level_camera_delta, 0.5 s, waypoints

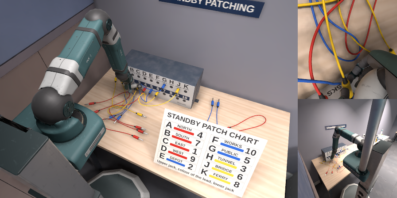R -105 911 874, 71 64 30, -70 62 35, 2, tips 18 33 107, 19 57 108, 7 44 69. Base. Camera 963, -3 76 65, 100 5 0

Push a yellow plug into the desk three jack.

R493500484500500500498t501516491i504482488m500500496 B500500500
